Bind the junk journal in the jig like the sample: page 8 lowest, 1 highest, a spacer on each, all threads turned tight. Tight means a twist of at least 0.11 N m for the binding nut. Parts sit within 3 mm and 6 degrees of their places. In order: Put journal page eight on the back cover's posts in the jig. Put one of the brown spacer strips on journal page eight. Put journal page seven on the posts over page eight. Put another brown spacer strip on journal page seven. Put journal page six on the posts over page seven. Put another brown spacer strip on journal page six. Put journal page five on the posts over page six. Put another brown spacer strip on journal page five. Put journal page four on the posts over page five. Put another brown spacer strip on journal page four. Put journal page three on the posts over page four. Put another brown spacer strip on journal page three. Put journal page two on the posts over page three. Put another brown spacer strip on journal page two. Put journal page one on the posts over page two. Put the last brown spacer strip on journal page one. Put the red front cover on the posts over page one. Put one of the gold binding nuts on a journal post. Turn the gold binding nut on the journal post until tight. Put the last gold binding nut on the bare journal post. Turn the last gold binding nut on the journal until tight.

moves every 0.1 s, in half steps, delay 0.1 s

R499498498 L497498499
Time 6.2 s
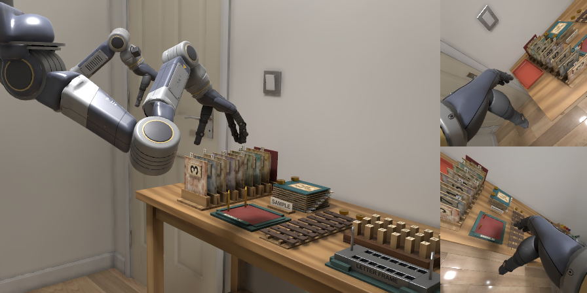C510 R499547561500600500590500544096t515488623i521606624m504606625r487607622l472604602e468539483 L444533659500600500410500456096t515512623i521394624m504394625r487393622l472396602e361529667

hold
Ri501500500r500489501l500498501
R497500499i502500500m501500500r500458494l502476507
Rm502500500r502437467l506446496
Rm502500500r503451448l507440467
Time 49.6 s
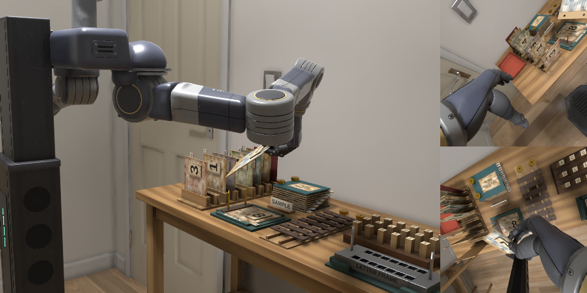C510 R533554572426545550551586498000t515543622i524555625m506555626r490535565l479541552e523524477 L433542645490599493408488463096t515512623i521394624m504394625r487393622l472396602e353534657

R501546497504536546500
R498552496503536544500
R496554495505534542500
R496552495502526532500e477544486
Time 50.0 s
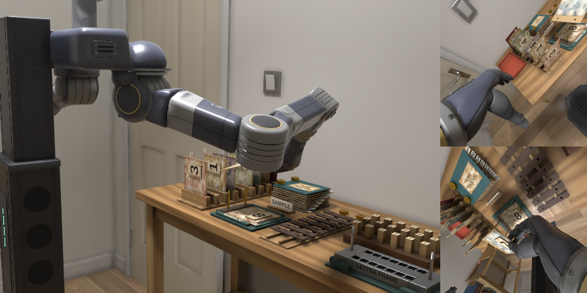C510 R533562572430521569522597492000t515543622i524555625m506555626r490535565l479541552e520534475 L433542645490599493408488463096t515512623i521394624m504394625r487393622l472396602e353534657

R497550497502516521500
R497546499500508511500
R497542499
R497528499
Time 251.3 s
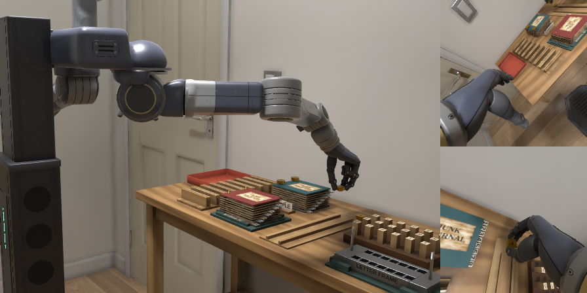C510 R585582593501600500589500545018t515529624i524561625m506564625r491540559l479540553e532514507 L433542645490599493408488463096t515512623i521394624m504394625r487393622l472396602e353534657

R394492495501444502500e491496439
R390500497501444502500r500501499l500501499e491500447
R388502497500442500500e489504455
R388500497501442502500e490506461
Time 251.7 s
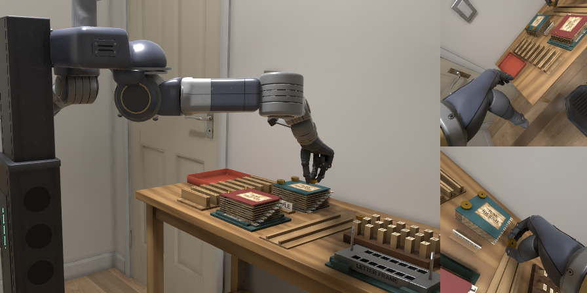C510 R565580592500600500568500573018t515529624i524561625m506564625r490541557l479541552e531514497 L433542645490599493408488463096t515512623i521394624m504394625r487393622l472396602e353534657

R390500497501444502500r500502499l500501499e491506469
R389500499501444502500
R388502497498442501500
R390500497498442501500
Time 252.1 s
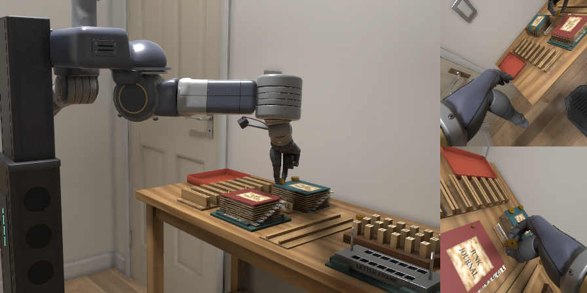C510 R538580592500600500525500597018t515529624i524561625m506564625r490543556l478542551e529516489 L433542645490599493408488463096t515512623i521394624m504394625r487393622l472396602e353534657

R393500498501444502500e500518500
R396500496501448502500e502516504
R416502496500458500500e503518512
R447504498500472500500e503516512
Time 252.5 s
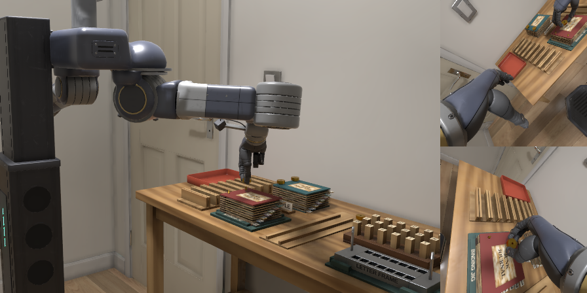C510 R515580591500600500484500599018t515529624i524561625m506564625r490543556l478542551e529519489 L433542645490599493408488463096t515512623i521394624m504394625r487393622l472396602e353534657

R473508498501486502500e501510508
R490508498
R497506499
R499502498500500500500
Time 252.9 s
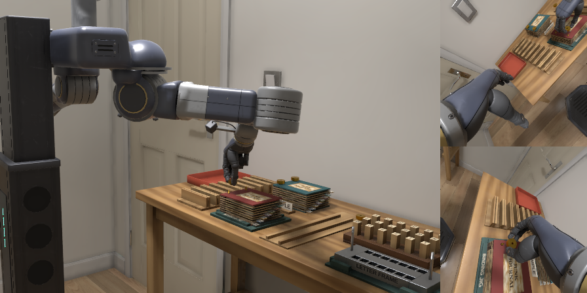C510 R510582591500600500475500597018t515529624i524561625m506564625r490543556l478542551e529521490 L433542645490599493408488463096t515512623i521394624m504394625r487393622l472396602e353534657

R499500498
hold
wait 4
R494500496
R489502494t500512497m501494498
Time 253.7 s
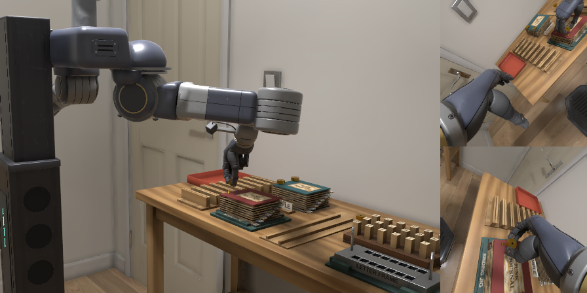C510 R510582591500600500475500597018t515529624i524561625m506564625r490543556l478542551e529521490 L433542645490599493408488463096t515512623i521394624m504394625r487393622l472396602e353534657

R487502495502500499500
R487504495
R491506495
R495508498
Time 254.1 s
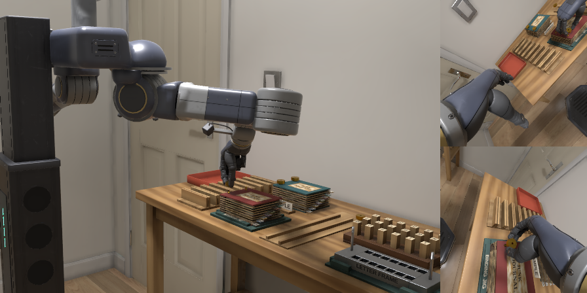C510 R508583590500600501475499597018t515529624i524561625m507564625r490543556l478542551e529521489 L433542645490599493408488463096t515512623i521394624m504394625r487393622l472396602e353534657

R497506499
R499506498
R499506498
R499504498
